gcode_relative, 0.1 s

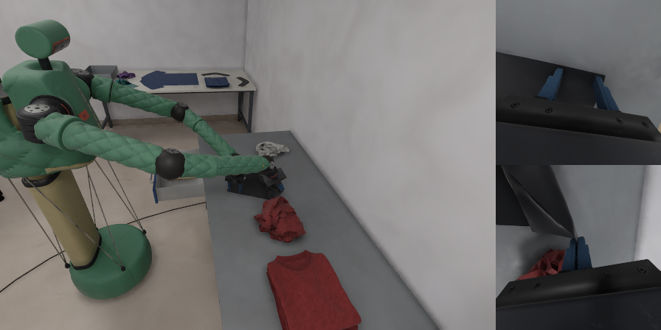R 1115 -312 913, 52 0 -85, 85 0 52, 2. L 879 -175 813, 0 0 -100, -90 44 0, 54. Base. Camera 655 -1284 1814, 21 78 -58, 97 -22 5

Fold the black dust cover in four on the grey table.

T1 G91 G1 X0.0 Y0.0 Z0.0 A0.0 B0.0 C0.0 S0.0
T2 G91 G1 X-0.1 Y0.0 Z-0.4
